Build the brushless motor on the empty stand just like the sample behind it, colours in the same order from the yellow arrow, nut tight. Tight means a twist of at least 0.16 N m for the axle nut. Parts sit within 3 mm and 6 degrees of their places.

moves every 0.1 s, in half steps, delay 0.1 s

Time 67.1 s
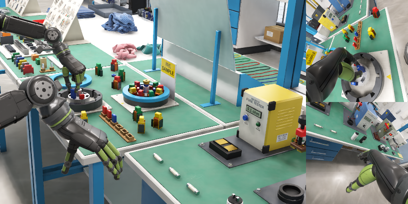C523 R469638475500600500600500504096t515488623i521606624m504606625r487607622l472604602e388606425 L426666672501600500416501554007t515470624i516440625m506455563r490458556l478458551e334600687

L502520498500498500500
L502516500500496500500
L500508500
Lt502488497r500499500
L500500500
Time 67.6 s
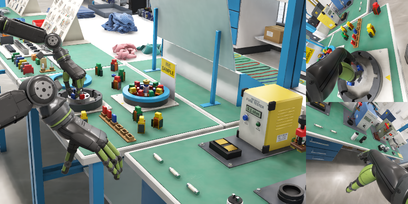C523 R469638475500600500600500504096t515488623i521606624m504606625r487607622l472604602e388606425 L426671672501600500414501551007t515470624i516440625m506455563r490458556l478458551e335600687

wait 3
Lt501494499i501505499
Lt499500500i500501500
Lt500502500i500498500
Lt500504500i499496500
Lt500504500i499496500
hold
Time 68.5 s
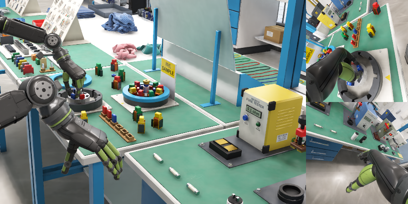C523 R469638475500600500600500504096t515488623i521606624m504606625r487607622l472604602e388606425 L426671672501600500414501551011t515472624i516437626m506455563r490457556l478458551e335600687

Lt500501500i500497500m500501505r500501502l500502504
Lr500502506l500501503
Lm500501508r500501504l501502506
Lr500501503
L500498500m500500505r500500502
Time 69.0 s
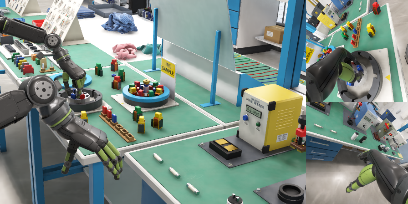C523 R469638475500600500600500504096t515488623i521606624m504606625r487607622l472604602e388606425 L426671672501600500414501551015t515475624i515433626m506457568r490459561l478460554e335600687

L498494500m500500502l500500502
L498488500r500500502l500500501
L500482500m500499501r500500502l500500501
L502474498m500499502r500500502l500500501
L505462493500502500500r500500502
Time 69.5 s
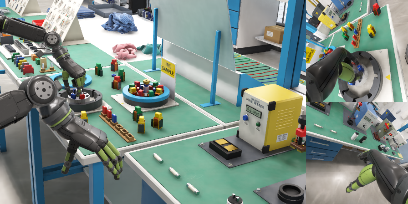C523 R469638475500600500600500504096t515488623i521606624m504606625r487607622l472604602e388606425 L426669672501600500414501551015t515475624i515432626m506457572r490459563l478461558e334600687

L522460482500508500500
L543472464500514500500r500501501l501500501
L563486446500520500500r500501501
L576498436500526502500
L580504432500528502500
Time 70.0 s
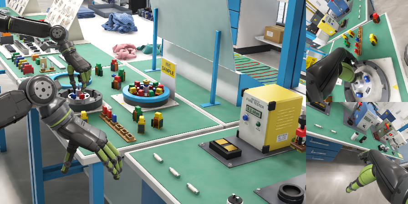C523 R468638475500600500600500504096t515488623i521606624m504606625r487607622l472604602e388606425 L436662663501600500421501562015t515475624i515432626m506456574r490460566l479461559e347607690

L579506430500528500500
L579506430500526500500e606538495
L579506430500526500500e613536485
L579506430500528500500e608532477
L575510430500528500500
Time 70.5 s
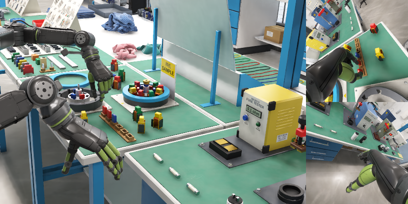C523 R469638475500600500600500504096t515488623i521606624m504606625r487607622l472604602e388606425 L455663646500600500437500578015t515474624i515432626m506456574r490460566l479461560e370617689

L563514442500522500500
L544524457500514500500
L522524478500508498500
L505512493500504498500
L498500500
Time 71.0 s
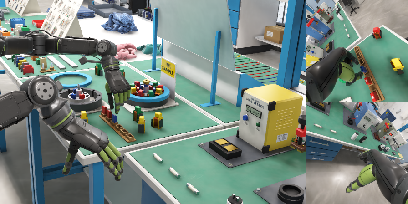C523 R469638475500600500600500504096t515488623i521606624m504606625r487607622l472604602e388606425 L469668632499600500452500588015t515474624i515432626m506456574r490460566l479461560e390623681

hold
hold
hold
hold
L496498502
hold
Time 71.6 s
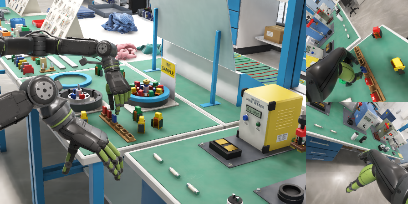C523 R469638475500600500600500504096t515488623i521606624m504606625r487607622l472604602e388606425 L469668632499600500453500588015t515474624i515432626m506456574r490460566l479461560e390623681

hold
hold
L498508500i500499500
L498520500500502498500
L498524500
L498522502
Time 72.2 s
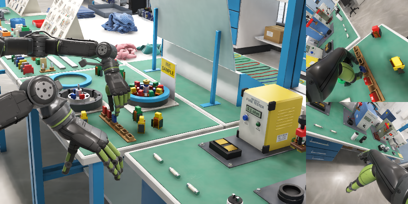C523 R469638475500600500600500504096t515488623i521606624m504606625r487607622l472604602e388606425 L469671632500600500453500588016t515474624i515432626m506456574r490460566l479461560e390624681

L498514502
L498504500
hold
hold
Lt501495500i500506500
hold
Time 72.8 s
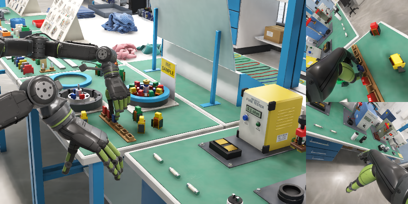C523 R469638475500600500600500504096t515488623i521606624m504606625r487607622l472604602e388606425 L469674632500600500454500589016t515474624i515432626m506456574r490460566l479461560e390625681

Lt500495500i500507500
Lt500496500i501507500
Lt500501500i500503500
Lt501496499i501506498
Lt501491497i501509496m500500497r500500498l500500497
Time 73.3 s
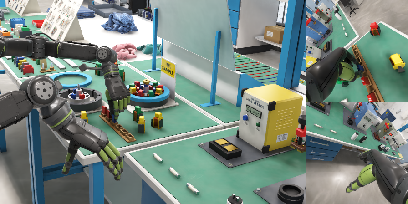C523 R469638475500600500600500504096t515488623i521606624m504606625r487607622l472604602e388606425 L469674632500600500454500589008t515470625i516438627m506456574r490460566l479461560e390625681

Lt501487496i502511496r500500497
Lm500500497
Lt501488497i502511497m500500497r500500497l501500498
Lm500500497r500500497l501499498
Lm500500497l501500498
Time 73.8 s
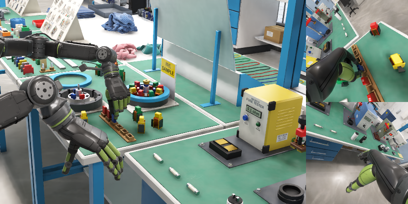C523 R469638475500600500600500504096t515488623i521606624m504606625r487607622l472604602e388606425 L469674632500600500454500589007t515469624i516439626m506456570r491460563l479461557e390625681

Li501512496m500500497r500500497l500500498
L498496500
L498484500m500500497r500500497l500500498
L498470500
L496456504m500500497r499499498l500499498
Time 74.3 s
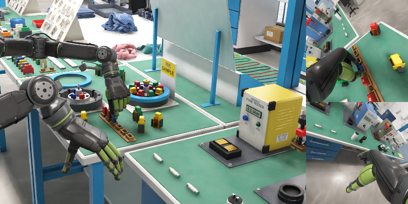C523 R469638475500600500600500504096t515488623i521606624m504606625r487607622l472604602e388606425 L469673632500600500454500589007t515469624i515439626m507456566r491460559l479460553e390625681

L493448509500502500500
L482440522500508500500
L470440539500514500500m500499499r500498499l500499499
L456458561500518500500
L447478576498524500500
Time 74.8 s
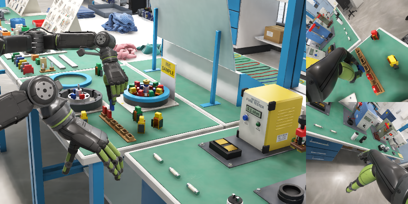C523 R469638475500600500600500504096t515488623i521606624m504606625r487607622l472604602e388606425 L466660637501600500458500591007t515469624i515439626m507455563r490459557l479459552e387620683

L444490580498526500500e459484516
L442494582500526502500
L442494582500526502500
L442496582500528500500
L442494582500528500500
